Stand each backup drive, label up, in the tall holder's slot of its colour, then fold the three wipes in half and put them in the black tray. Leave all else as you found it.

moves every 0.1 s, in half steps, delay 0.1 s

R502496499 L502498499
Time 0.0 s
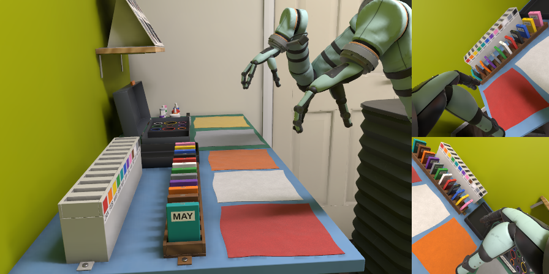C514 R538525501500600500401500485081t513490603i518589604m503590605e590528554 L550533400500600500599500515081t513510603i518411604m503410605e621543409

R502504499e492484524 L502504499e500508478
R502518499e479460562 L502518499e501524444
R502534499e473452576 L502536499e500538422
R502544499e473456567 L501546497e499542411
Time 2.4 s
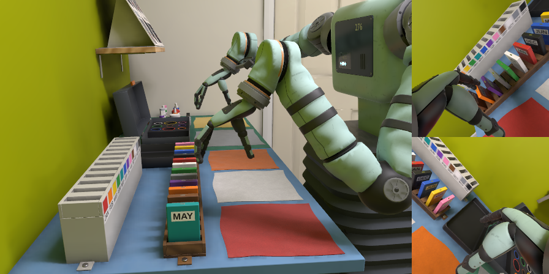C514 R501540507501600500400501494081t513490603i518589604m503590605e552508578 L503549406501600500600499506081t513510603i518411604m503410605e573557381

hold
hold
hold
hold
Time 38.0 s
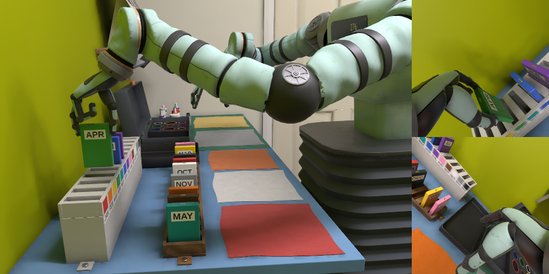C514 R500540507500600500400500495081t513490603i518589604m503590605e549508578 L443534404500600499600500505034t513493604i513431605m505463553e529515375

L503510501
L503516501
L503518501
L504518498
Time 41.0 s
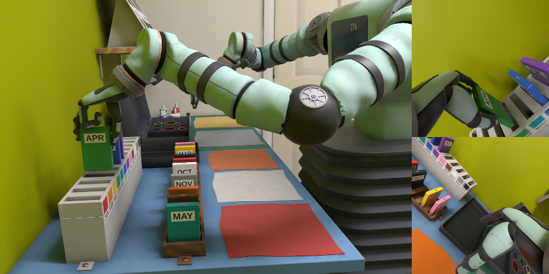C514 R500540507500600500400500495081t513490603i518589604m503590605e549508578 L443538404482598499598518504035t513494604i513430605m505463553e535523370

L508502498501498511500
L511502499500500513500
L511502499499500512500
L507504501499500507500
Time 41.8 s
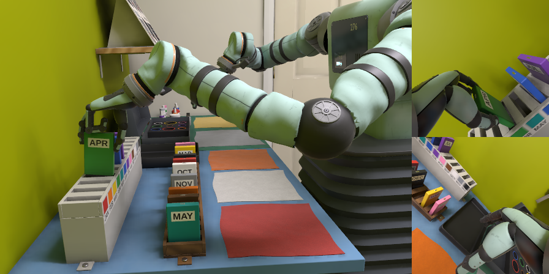C514 R500540507500600500400500495081t513490603i518589604m503590605e549508578 L444540404472596498596528505035t513494604i513430605m505463553e539527368

L506502499501500497500
L502502499501500493500
L496506500501500488500
L494510501501500488500
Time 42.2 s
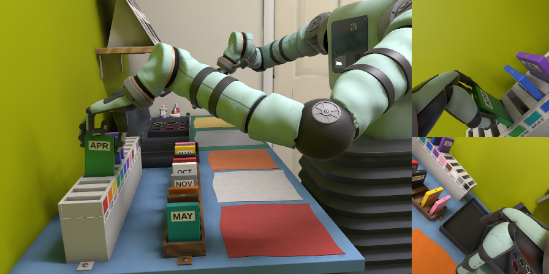C514 R500540507500600500400500495081t513490603i518589604m503590605e549508578 L444542404474597499596526505034t513493604i513430605m505463553e539527368

L496512500499500489500
L499512498
L501510497501500497500
L502508499
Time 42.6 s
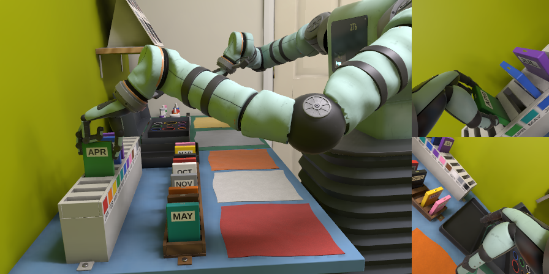C514 R500540507500600500400500495081t513490603i518589604m503590605e549508578 L443545404481598498598519505035t513493604i513430605m505463553e537526370

L502504499
hold
hold
hold
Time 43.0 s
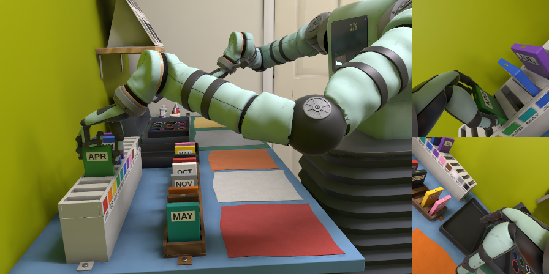C514 R500540507500600500400500495081t513490603i518589604m503590605e549508578 L443547404482598499598518505035t513494604i513430605m505463553e537526370

L503498501t500489500i500511500
Lt499500500i500501500
Lt500501500i500499500
L504496498t500501500i500499500
Lt500502500i500498500
Lt500502500i500498500
Lt500507500i500492500m500501503
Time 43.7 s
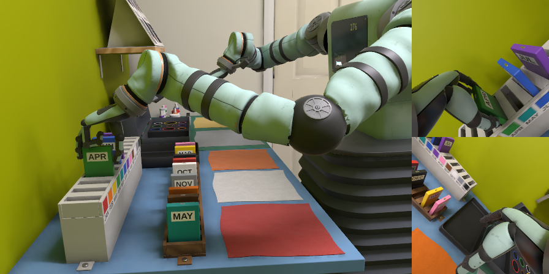C514 R500540507500600500400500495081t513490603i518589604m503590605e549508578 L443547404482598499598518505039t513496604i513427605m505463553e537527370

Lt500508500i500490500m500500505
Lt500506500i500492500m500500505
Li500497500m500500505
Lm500500505
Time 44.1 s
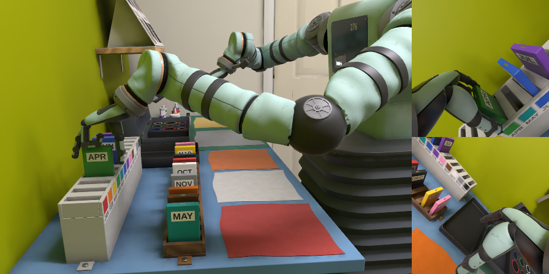C514 R500540507500600500400500495081t513490603i518589604m503590605e549508578 L443547404482598499598518505052t512504604i513417605m505463558e537527370

hold
hold
Lm500500501
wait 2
L502490499
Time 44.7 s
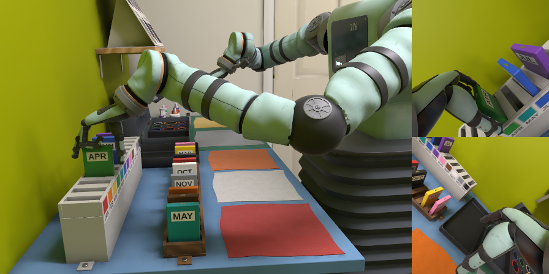C514 R500540507500600500400500495081t513490603i518589604m503590605e549508578 L443547404482598499598518505051t513504604i513417605m505463562e537527370

L502482499
L503468501
L504456500
L513448498
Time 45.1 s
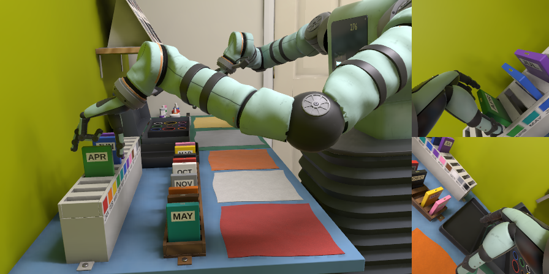C514 R500540507500600500400500495081t513490603i518589604m503590605e549508578 L443542404482598499598518505051t513504604i513417605m505463562e536525370

L525444501500500496500e494480487
L552460501500500491500
L577482502501500488500
L588494502502500486500
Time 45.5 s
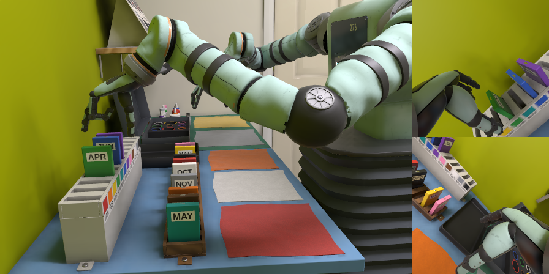C514 R500540507500600500400500495081t513490603i518589604m503590605e549509578 L451533404486599499599514505051t513504604i513417605m505463562e536523367

L589502501501500484500
L585518492500500482500
L578534482501500484500
L571546472499500489500
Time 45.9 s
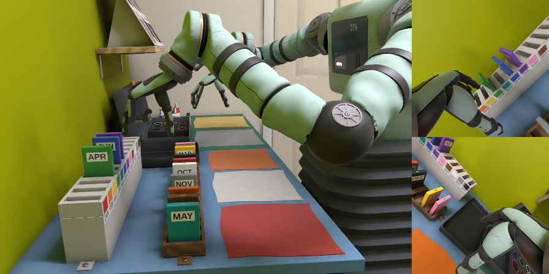C514 R500540507500600500400500495081t513490603i518589604m503590605e549508578 L470536403496600500600504505051t513504604i513417605m505463562e543528362

L566554470499500494500
L556562473
L541568480
L524566490
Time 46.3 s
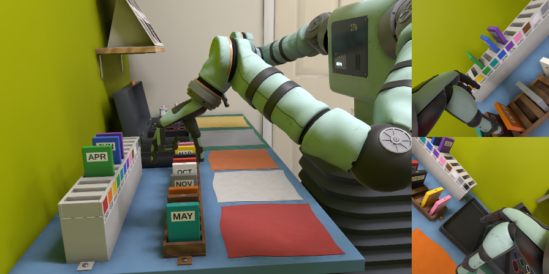C514 R500540507500600500400500495081t513490603i518589604m503590605e549509578 L483549397499600500600501505051t513504604i513417605m505463562e556535354

L510558497
L502546499
L500534500
L502524499
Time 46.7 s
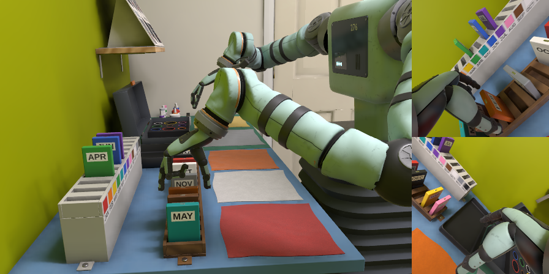C514 R500540507500600500400500495081t513490603i518589604m503590605e549509578 L484561397500600500600500505051t513504604i513417605m505463562e563540354

L504516500
L503506501
hold
hold
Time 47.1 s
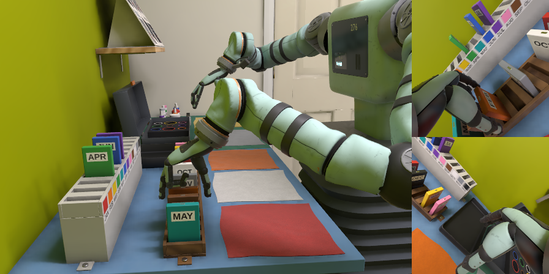C514 R500540507500600500400500495081t513490603i518589604m503590605e549509578 L484564397500600500600500505051t513504604i513417605m505463562e565541354

Lt500497500i500504500
Lt500494500i500506500
hold
Lt500495500i500505500
Lt500495500i500506500
Lt500495500i500506500
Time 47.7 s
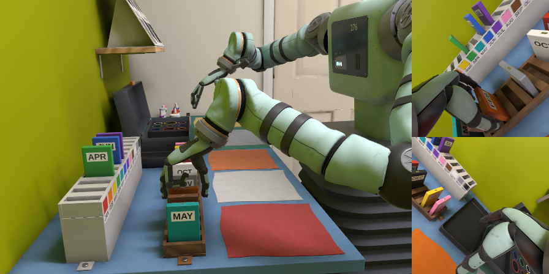C514 R500540507500600500400500495081t513490603i518589604m503590605e549509578 L484564397500600500600500505042t513498604i513424605m505463562e565541354

Lt500495500i500506500
Li500506500
Li500505500
Lt501489500i501512499m500500498
Lt501481499i501519498m500500497
Lt501479498i502520497
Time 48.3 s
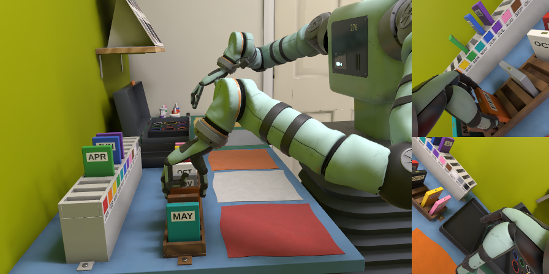C514 R500540507500600500400500495081t513490603i518589604m503590605e549509578 L484564397500600500600500505035t513494604i513430605m505463562e565541354

Lt501478497i502522497m500500497
Lm500500497
hold
Lm500500497
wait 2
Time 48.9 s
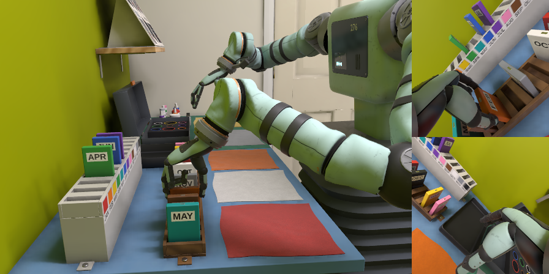C514 R500540507500600500400500495081t513490603i518589604m503590605e549509578 L484564397500600500600500505034t513493605i513430605m505463556e565541354

L502492499i502522496m500500498
L502484499
L502472499
L503462501m500499498
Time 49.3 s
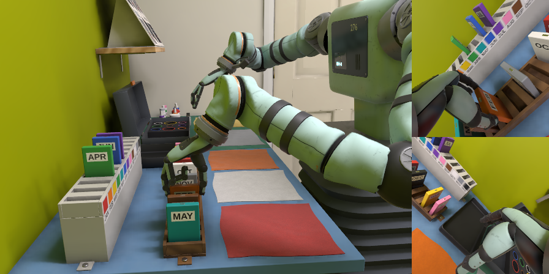C514 R500540507500600500400500495081t513490603i518589604m503590605e549509578 L484562397500600500600500505034t513493604i513430605m505463554e564541354

L503452501
L502440499
L502430499
L500422500
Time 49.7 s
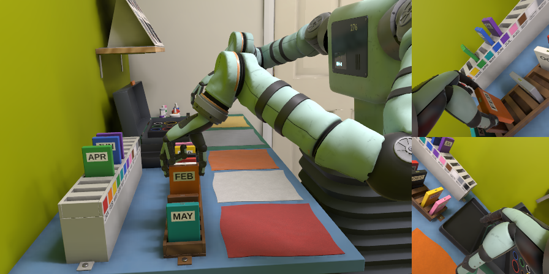C514 R500540507500600500400500495081t513490603i518589604m503590605e549509578 L484551397499600500600501505034t513493604i513431605m505462552e561538353

L491420495501500502500
L478426486500500504500
L459448476499500507500
L441470466499500507500
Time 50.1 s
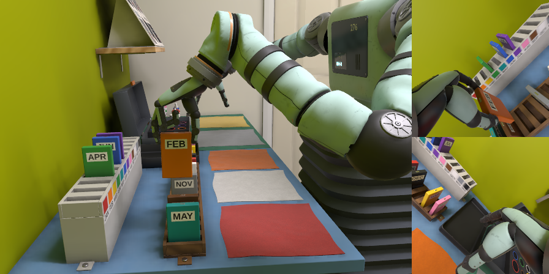C514 R500540507500600500400500495081t513490603i518589604m503590605e549509578 L482537395498600500600502505034t513493604i513431605m505462552e553529352

L431480465501500506500
L429486468499500507500
L427494478498500510500
L427500487500500509500
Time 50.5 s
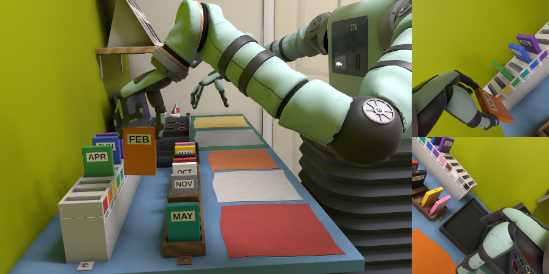C514 R500540507500600500400500495081t513490603i518589604m503590605e549509578 L465532388493600499600507505034t513493604i513431605m505462552e547525354

L434502492
L443504497
L453502499
L464502500
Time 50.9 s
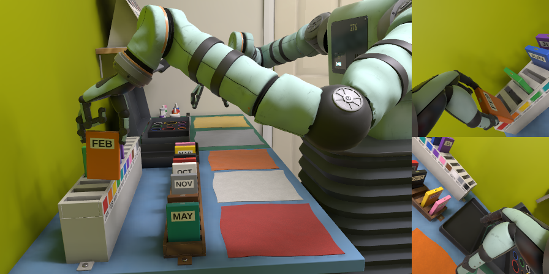C514 R500540507500600500400500495081t513490603i518589604m503590605e549509578 L450533386491600500599509505034t513493604i513431605m505462552e540522359

L477500498
L486500498499500503500
hold
hold
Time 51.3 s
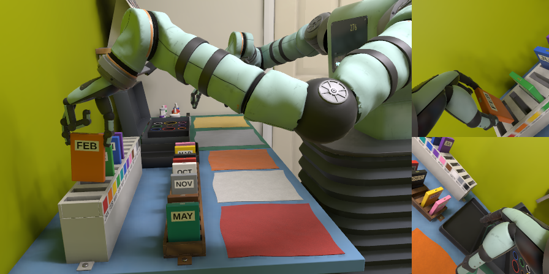C514 R500540507500600500400500495081t513490603i518589604m503590605e549508578 L445534386490600500599510505034t513493604i513431605m505462552e537520363

hold
L500506500
L499514498
L500512500
L502508499t502478497
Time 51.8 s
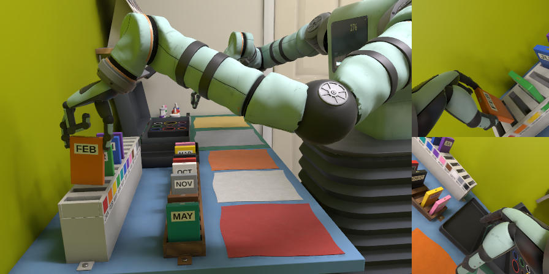C514 R500540507500600500400500495081t513490603i518589604m503590605e549508578 L444536386490599499599510505034t513493604i513431605m505462552e537520363

L504506498
L504506500
L504504500
L504502500499500498500
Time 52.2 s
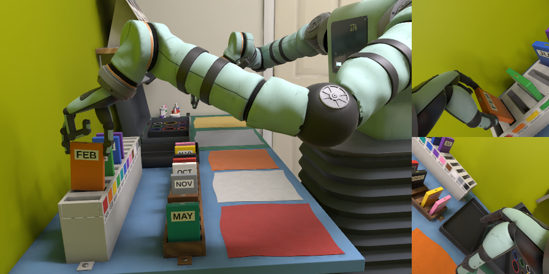C514 R500540507500600500400500495081t513490603i518589604m503590605e549508578 L444538386490599500599510505034t513493604i513431605m505462552e538522363

L500502500499500494500
L496506500501500488500
L493510499501500488500
L493512499499500489500
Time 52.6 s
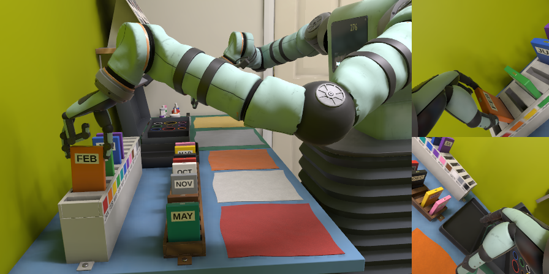C514 R500540507500600500400500495081t513490603i518589604m503590605e549508578 L444540386495600500600505505034t513493604i513431605m505462552e536520364

L496512500
L500508500
L504506500
L504504500
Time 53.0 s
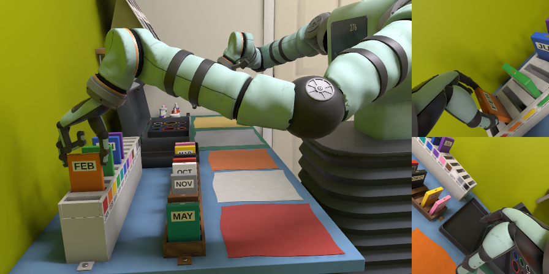C514 R500540507500600500400500495081t513490603i518589604m503590605e549508578 L443543386500600499600500505034t513493604i513431605m505462552e535519367

hold
L502498499
L502498499502500499500
hold
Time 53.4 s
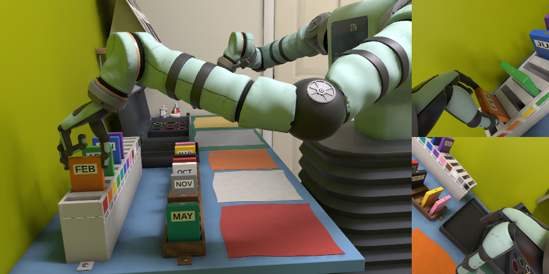C514 R500540507500600500400500495081t513490603i518589604m503590605e549508578 L443544386500600499600501505034t513493604i513431605m505462552e535520367

hold
Lt502484499i501516498
Lt500494500i500506500
Lt500501500i500499500
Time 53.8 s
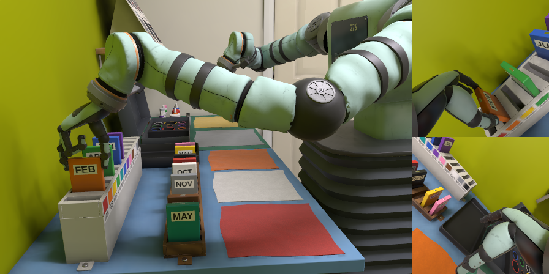C514 R500540507500600500400500495081t513490603i518589604m503590605e549508578 L443544386500600500600500505035t513493605i513431605m505462552e535520367

Li500499500
Lt499502500i500498500
Lt500502500i500498500
Lt500505500i500494500m500500502
Lt500509500i500489500m500501505
Lt500507500i500491500
Lm500500505
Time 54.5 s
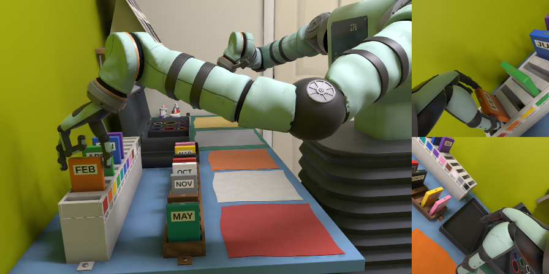C514 R500540507500600500400500495081t513490603i518589604m503590605e549508578 L443544386500600500600500505045t513500605i513422606m505462554e535520367

Lm500500505
Lm500500505
hold
hold
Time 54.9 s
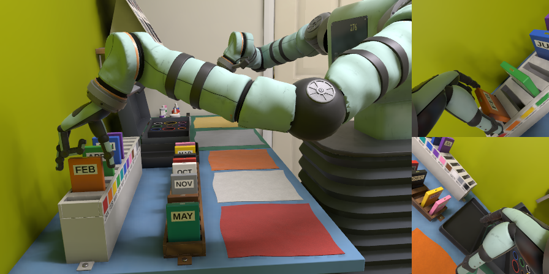C514 R500540507500600500400500495081t513490603i518589604m503590605e549508578 L443544386500600500600500505052t513504605i513417605m505463561e535520367

L503490501
L503480501
L502470499
L506460499
